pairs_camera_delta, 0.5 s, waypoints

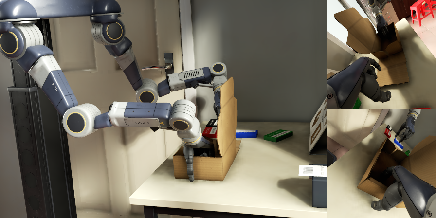R 101 192 1349, 9 97 21, 38 -23 89, 73, tips 15 3 124, 24 91 125, 7 90 125, -10 41 66, -20 39 60. L 220 70 1659, 6 100 6, -1 -6 100, 46, tips 15 -4 124, 15 -88 123, 6 -43 74, -10 -40 66, -22 -39 60. Base. Camera 498, -7 -97 -21

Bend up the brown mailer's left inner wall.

R: position x=+0 y=+15 z=+3 rotation rx=+0.0 ry=-0.1 rz=+1.0 grip=+1 thumb thumb_x=+0 thumb_y=+0 thumb_z=+0 index index_x=+0 index_y=+0 index_z=+0 middle middle_x=-1 middle_y=+2 middle_z=+1 ring ring_x=+0 ring_y=+0 ring_z=+0 little little_x=+0 little_y=+0 little_z=+1 | L: position x=+4 y=+19 z=-2 rotation rx=+0.5 ry=+1.0 rz=-0.2 grip=-14 thumb thumb_x=+1 thumb_y=-13 thumb_z=-9 index index_x=+1 index_y=+11 index_z=-10 middle middle_x=+0 middle_y=+0 middle_z=+0 ring ring_x=+0 ring_y=+0 ring_z=-1 little little_x=+1 little_y=+0 little_z=-1 | base forward=+0 left=+0 turn_left=+0.0
